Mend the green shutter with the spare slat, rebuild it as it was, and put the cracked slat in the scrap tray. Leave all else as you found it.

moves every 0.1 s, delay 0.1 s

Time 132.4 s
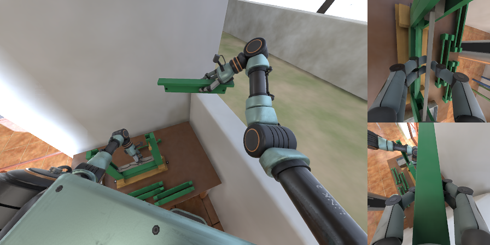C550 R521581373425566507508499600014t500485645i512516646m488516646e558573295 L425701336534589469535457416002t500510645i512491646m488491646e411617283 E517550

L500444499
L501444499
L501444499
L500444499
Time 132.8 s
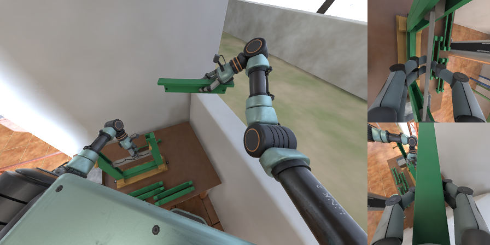C550 R521581373425566507508499600014t500485645i512516646m488516646e559573295 L425679337534589469535457416002t500510645i512491646m488491646e398612277 E517550

L500444498
L500444498
L500444499
L500445499
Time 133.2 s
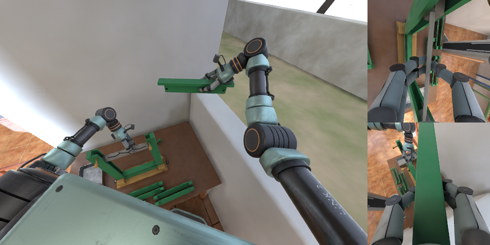C550 R521581373425566507508499600014t500485645i512516646m488516646e559573295 L425656336534589469535457416002t500510645i512491646m488491646e386600277 E517550

L501446499
L501447498
L500458498
L500470498
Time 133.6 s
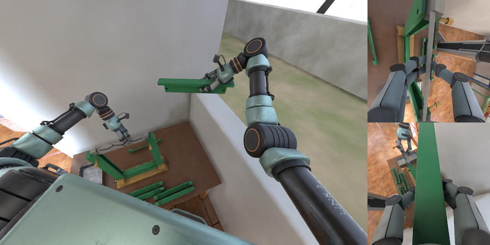C550 R521581373425566507508499600014t500485645i512516646m488516646e559573295 L425635337534589469535457416002t500510645i512491646m488491646e376583280 E517550

L500484498
L500492498
hold
hold
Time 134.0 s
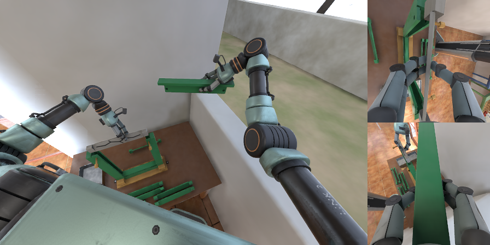C550 R521581373425566507508499600014t500485645i512516646m488516646e559573295 L425629337535588469534457417002t500510645i512491646m488491646e374575281 E517550

hold
hold
L500499497
L500499496
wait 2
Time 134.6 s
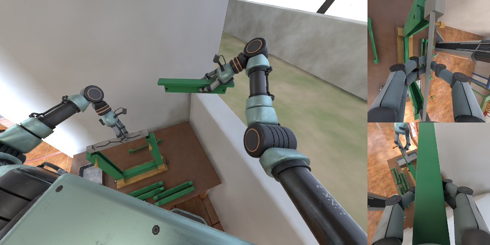C550 R521581373425566507508499600014t500485645i512516646m488516646e559573295 L425629337535588469534457417002t500510645i512491646m488491646e373575281 E517550

hold
L492494501501502501500
L482490506503505501500
L469487511505508502500
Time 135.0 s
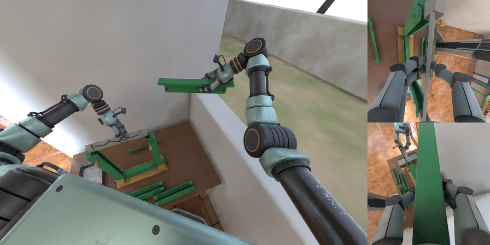C550 R521581373425566507508499600014t500485645i512516646m488516646e559573295 L423628338533589469533458416002t500510645i512491646m488491646e373574281 E517550

L458486514506510503500
L451491514507512504500
L449499511507514505500
L448508507507515506500
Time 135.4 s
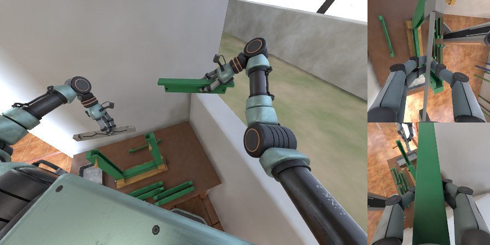C550 R521581373425566507508499600014t500485645i512516646m488516646e559573295 L405625344525593472521467408002t500510645i512491646m488491646e372567283 E517550

L448513504506515506500
L449517500504516506500
L451519497504516505500
L451520494503516505500
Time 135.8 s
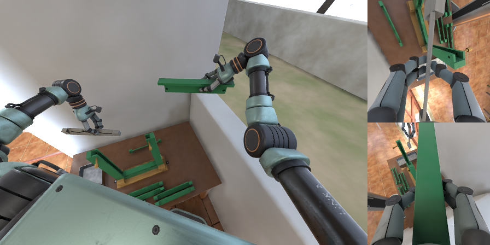C550 R521581373425566507508499600014t500485645i512516646m488516646e559573295 L383631347513596475502474403002t500510645i512491646m488491646e371565282 E517550

L449521492503516505500
L451522489502516504500
L453522487501516505500
L456525483500517504500
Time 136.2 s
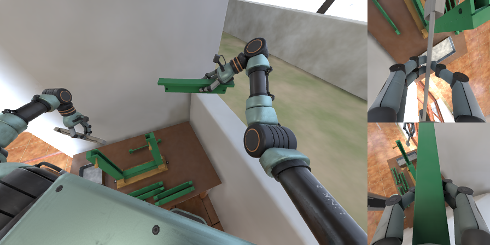C550 R521581373425566507508499600014t500485645i512516646m488516646e559573295 L362641345502597476482477404002t500510645i512491646m488491646e371565281 E517550

L459528479499518504500
L466529474498518503500
L473531468496518503500
L480530464494518502500
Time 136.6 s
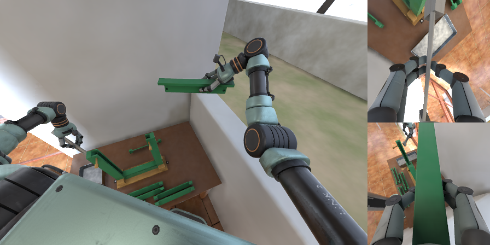C550 R521581373425566507508499600014t500485645i512516646m488516646e559573295 L345654336491596475459473413002t500510645i512491646m488491646e371570279 E517550

L484531460493519502500
L487531458493518501500
L488530458493518501500
L489528457493518500500
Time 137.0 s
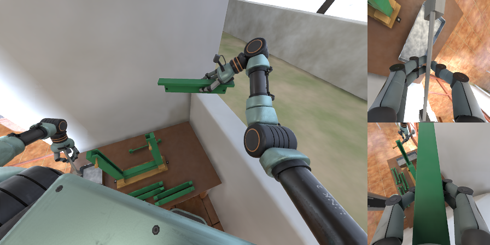C550 R521581373425566507508499600014t500485645i512516646m488516646e559573295 L337667321482593469439464429002t500510645i512491646m488491646e370572274 E517550

L490526457493517500500
L491525456493517500500
L492524458494516500500
L493517466496513500500
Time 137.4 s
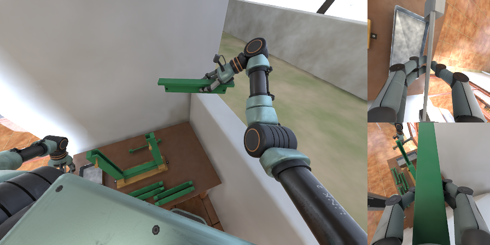C550 R521581373425566507508499600014t500485645i512516646m488516646e559573295 L332679303473590465423458451002t500510645i512491646m488491646e369574268 E517550

L496511476497509500500
L499504487
hold
L501498499
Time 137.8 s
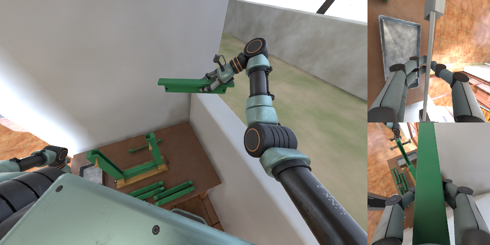C550 R521581374425566507508499600014t500485645i512516646m488516646e559573296 L330684295470589465418457462002t500510645i512491646m488491646e369576263 E517550

L501498499500500500500
hold
hold
R501502497e500501501 L501502498e501506500
R501508497e500507501 L501508499e501512500
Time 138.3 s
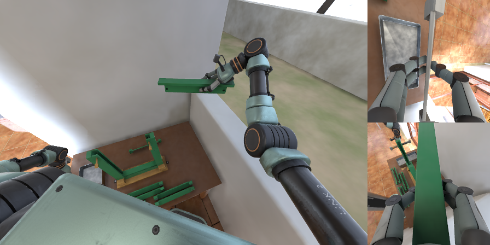C550 R521581373425566507508499600014t500485645i512516646m488516646e559573296 L330684295470588464418457462002t500510645i512491646m488491646e369576263 E517550

R501515498e500514501 L501515499t500480490i500517492m500517492e501519500
R501521498e500519501 L500520499e501525499
R501526498e500522500 L500525499e504533497
R501523498e500521500 L501523499e503530498
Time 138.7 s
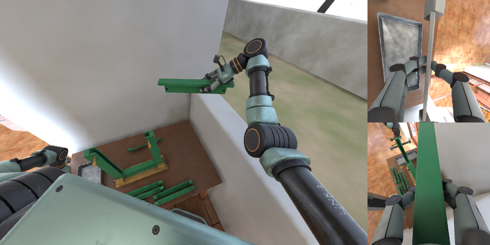C550 R521582374426566507508499600014t500485645i512516646m488516646e559573296 L330685295470589464418457462002t500510645i512491646m488491646e369577263 E517550

R501520497e500519501 L501521498e501525499
R501519497e500519501 L501519498e500522500
R501519497e500518501 L501519498e500522500
R501519498e500518501 L501519499e500522500
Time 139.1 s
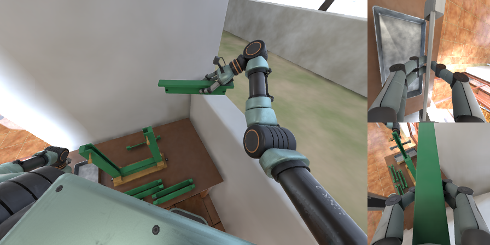C550 R521583373425566507508499600014t500485645i512516646m488516646e559574295 L330686295470588464418457462002t500510645i512491646m488491646e370579262 E517550

R501519498e500519501 L500519499e500522501
R501520498e500519501 L500520499e500523500
R501520498e500519501 L501519499e500523500
R501520498e500519501 L501520498e501524500
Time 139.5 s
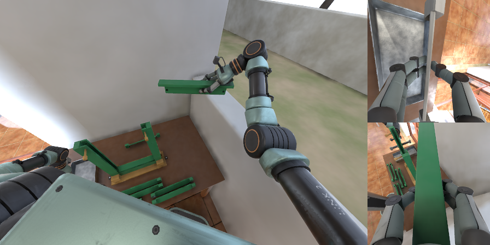C550 R521583373425566507508499600014t500485645i512516646m488516646e559573295 L330686295470588464418457462002t500510645i512491646m488491646e370579262 E517550

R501519497e500519501 L501519499e500522500
R501518497e500518501 L501518498e499519501
R501513498e501515502 L501513499e497511503
R501506498 L500506499e498506503
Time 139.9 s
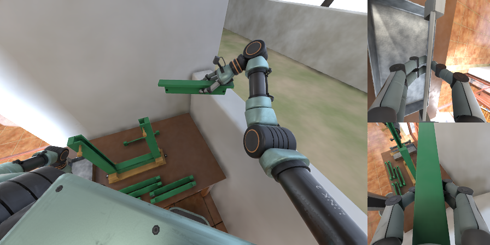C550 R521583373426566507508499600014t500485645i512516646m488516646e559573295 L331686295470588464418457462002t500510645i512491646m488491646e370578263 E517550

hold
hold
hold
hold
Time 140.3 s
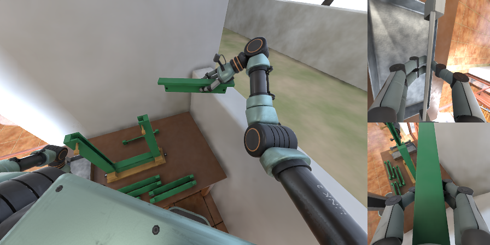C550 R521581373425566507508499600014t500485645i512516646m488516646e559572296 L330684296470588464418457462002t500510645i512491646m488491646e369576263 E517550

hold
L500498501501501500500
L499497502
L499497501501501501500
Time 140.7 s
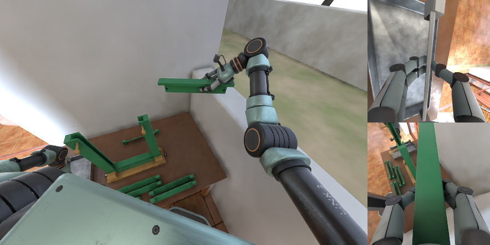C550 R521581373425566507508499600014t500485645i512516646m488516646e559573296 L330684296470589465418457462002t500510645i512491646m488491646e369576263 E517550

L500498500
hold
hold
hold
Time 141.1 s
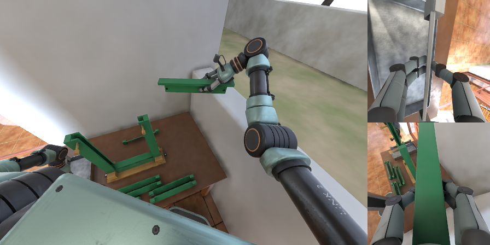C550 R521581373425566507508499600014t500485645i512516646m488516646e559573296 L330684297469589466418457462002t500510645i512491646m488491646e369575264 E517550

hold
L501498499
hold
L501498499
L501498499
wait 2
L500507499500499500500
L500518500
L501528500500499499500
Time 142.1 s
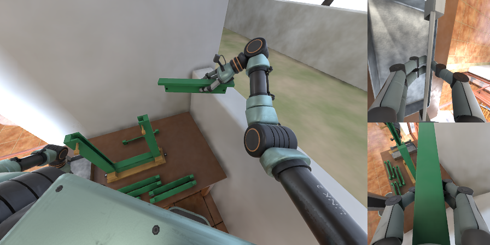C550 R521581373425566507508499600014t500485645i512516646m488516646e559573296 L329685297469589466418456462002t500510645i512491646m488491646e370578263 E517550

L501531499
L502528499
L502522499
L501513499
